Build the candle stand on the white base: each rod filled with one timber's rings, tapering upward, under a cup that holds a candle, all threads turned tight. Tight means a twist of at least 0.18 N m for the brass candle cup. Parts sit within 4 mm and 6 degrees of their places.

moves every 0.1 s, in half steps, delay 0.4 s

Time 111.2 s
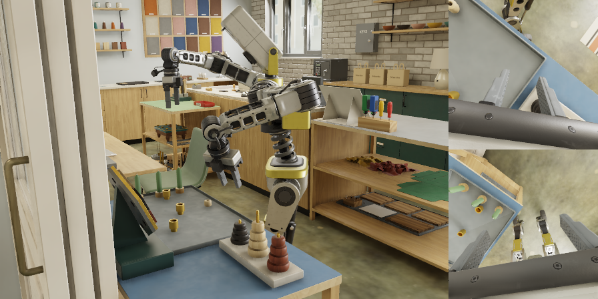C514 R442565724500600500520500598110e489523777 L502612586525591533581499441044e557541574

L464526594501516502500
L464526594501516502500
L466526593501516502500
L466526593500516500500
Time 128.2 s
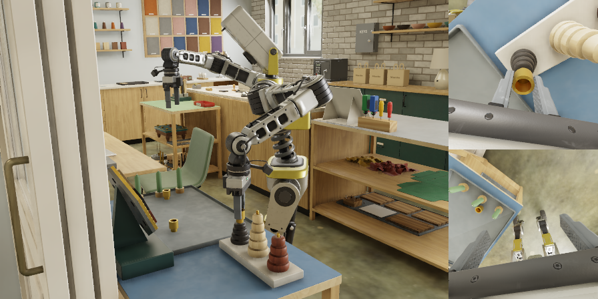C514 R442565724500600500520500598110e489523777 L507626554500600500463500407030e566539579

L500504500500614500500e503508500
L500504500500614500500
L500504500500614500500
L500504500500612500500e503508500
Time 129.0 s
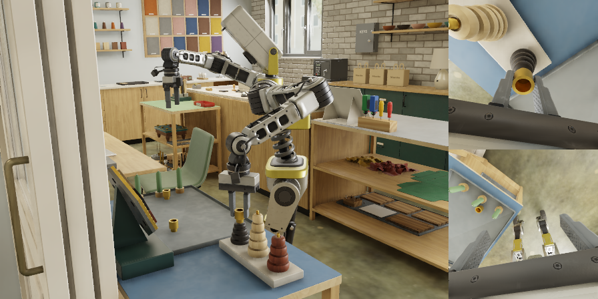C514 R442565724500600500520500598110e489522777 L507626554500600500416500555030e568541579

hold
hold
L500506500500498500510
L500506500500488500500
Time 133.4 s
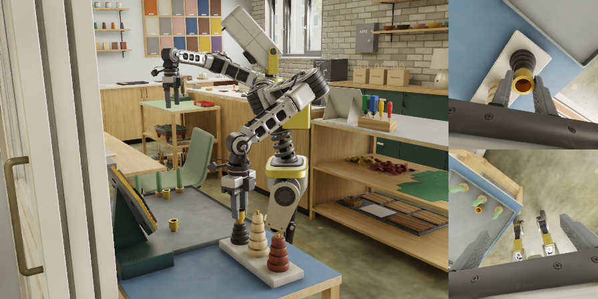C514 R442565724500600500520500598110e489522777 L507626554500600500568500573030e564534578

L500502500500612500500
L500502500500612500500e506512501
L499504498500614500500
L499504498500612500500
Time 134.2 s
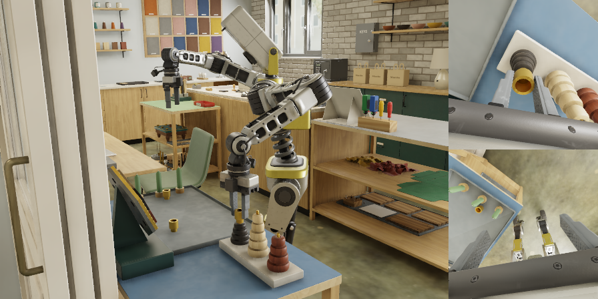C514 R442565724500600500520500598110e489523777 L507626554500600500566500425030e566537578

L500504500500614500500e503508500
L500504500500614500500
L500504500500612500500
L500504500500612500500e503506500
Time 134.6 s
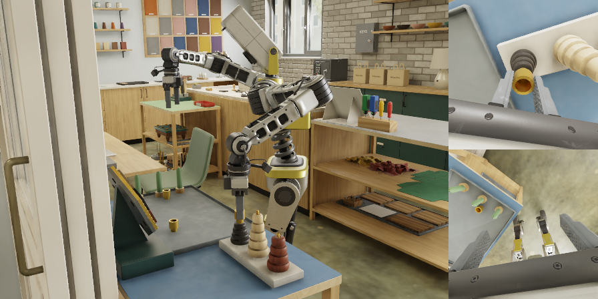C514 R442565724500600500520500598110e489522777 L507626554500600500489500401030e567538579

L500506500500612500500
L500506500500612500500
L500506500500612500500e503506500
L500506500500612500500
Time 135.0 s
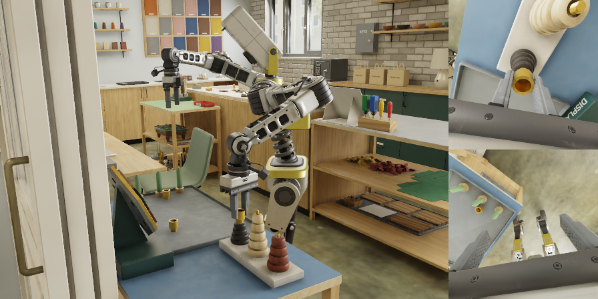C514 R442565724500600500520500598110e489523777 L507627554500600500419500441030e567539579

L500506500500612500500
L500506500500614500500e503506500
L500506500500606500500
L500506500500566500500
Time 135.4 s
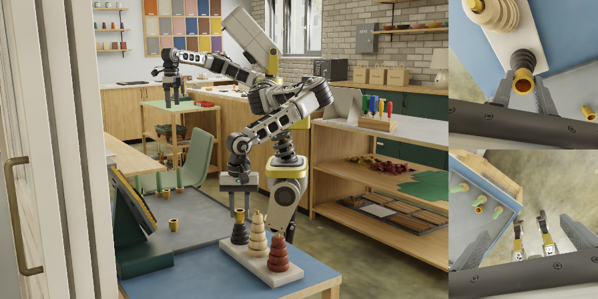C514 R442565724500600500520500598110e489522777 L507627554500600500405500530030e568541579

L500506500500524500500
hold
hold
L500506500500496500510
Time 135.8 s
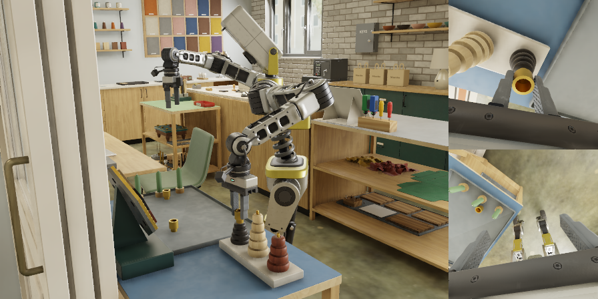C514 R442565724500600500520500598110e489522777 L507627554500600500444500583030e568541579

L500506500500488500500
L500504500500470500500
L500500500500448500500e500502500
L500498500500420500500
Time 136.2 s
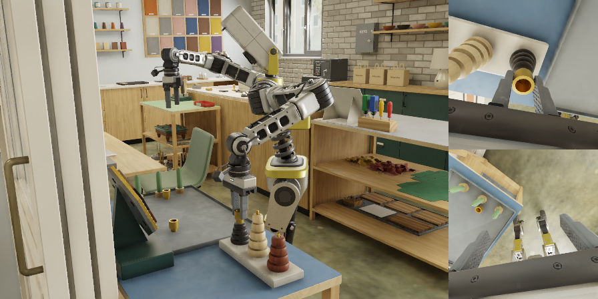C514 R442565724500600500520500598110e489522777 L507627554500600500448500585030e568541579

L500500500500400500500
L500500500500390500500e500498500
L500500500500388500500
L500498500500388500500
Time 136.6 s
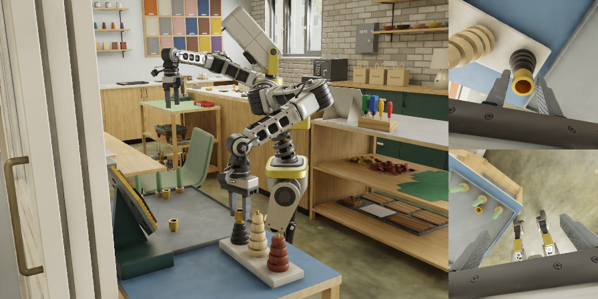C514 R442565724500600500520500598110e489523777 L507627554500600500426500567040e568541579

L500498500500388500500e500498500
L500500500500388500500
L500500500500388500500
L500500500500388500500e493496498
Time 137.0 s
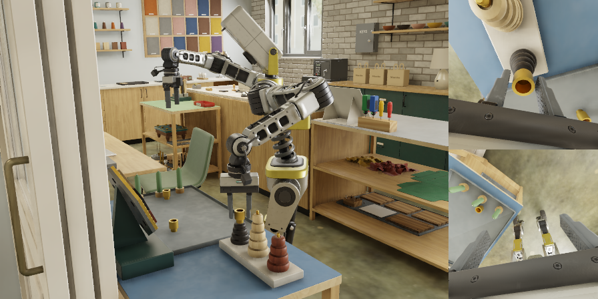C514 R442565724500600500520500598110e489523777 L507627554500600500400500492040e568541579

L500500500500388500500
L500500500500388500500e500498500
L500500500500388500500
L500500500500388500500
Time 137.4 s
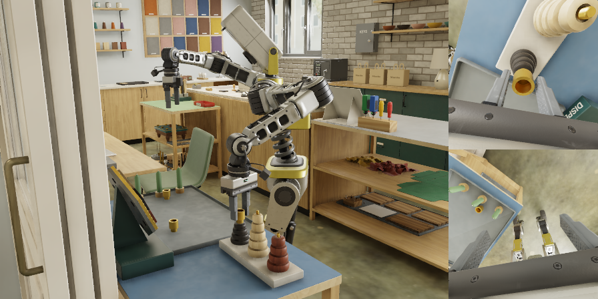C514 R442565724500600500520500598110e489522777 L507627554500600500439500421040e567539579

L500500500501386502500
L500498500501386502500e497498500
L500498500500388500500
L500500500500388500500
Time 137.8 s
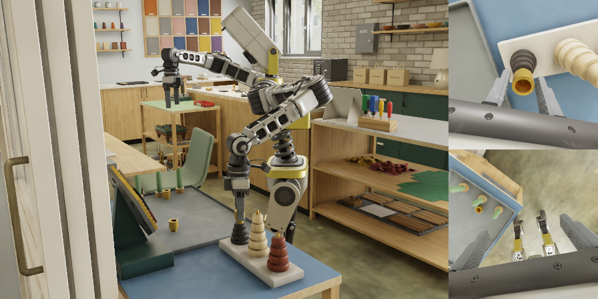C514 R442565724500600500520500598110e489522777 L507627554500600499517499402040e567539579

L500500500500388500500e497496500
L500500500500388500500
L500500500500388500500
L500500500500388500500e497494500
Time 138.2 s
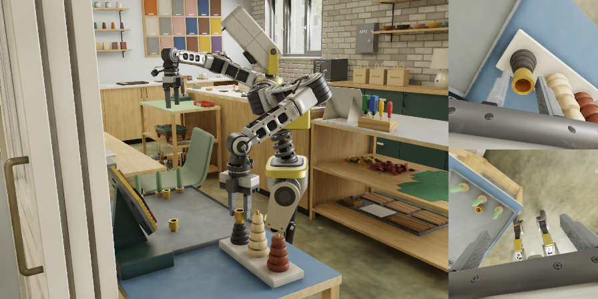C514 R442565724500600500520500598110e489522777 L507627554500600500590500456040e565536578

L500500500500388500500
L500500500500388500500
L500500500500392500500
L500500500500410500500e500498500
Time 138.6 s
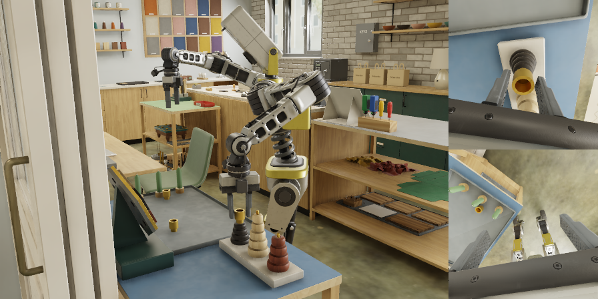C514 R442565724500600500520500598110e489523777 L507627554500600500593500537040e564535578

L500498500498434501500
L500500500498464501500
L500500500500488500500
hold
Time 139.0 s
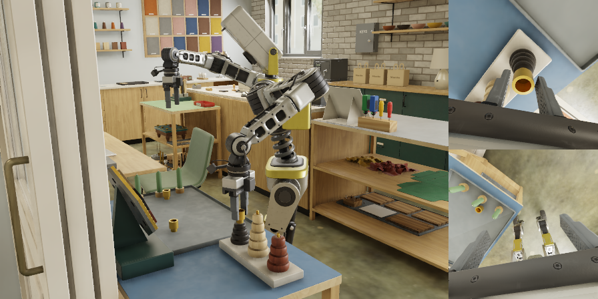C514 R442565724500600500520500598110e489522777 L507627554501600500541500591040e563534578

hold
L500500500500504500484
L500500500500514500500
L500500500500552500500
